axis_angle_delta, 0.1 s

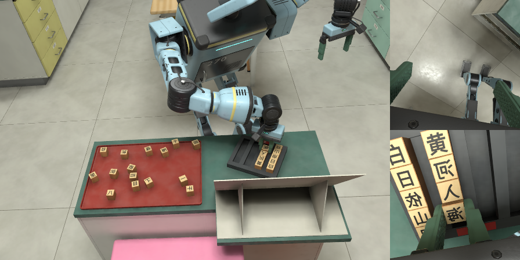R 548 -59 47, -1 -1 -100, -76 -65 1, 25. L 413 312 281, 0 0 -100, 0 -100 0, 110. Base. Camera 1286 -592 1056, -67 23 -71, 40 91 -8

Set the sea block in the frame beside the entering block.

right position: 0.1 -0.1 -0.5; gripper: 0.0
left position: 0.0 0.0 0.0
base: 0.0 0.0 0.0
